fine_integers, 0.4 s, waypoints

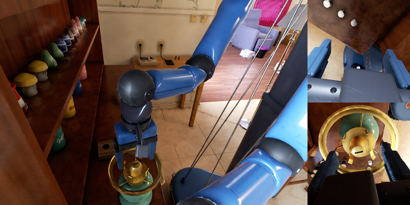R 522 171 190, 1 0 -100, -97 -23 -1, 78. L 459 398 103, 0 0 -100, 43 -90 0, 94. Base. Camera 547 471 586, -18 -80 -57, -98 18 6
52236,17080,18999,-24535,19436,-108,7782,45907,39783,10274,-30618,-6945,-24,9400,0,0,0

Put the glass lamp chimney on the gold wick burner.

51285,11178,22078,-27649,12278,-1531,7782,45879,39749,10290,-30614,-6944,-33,9400,17,-3,0
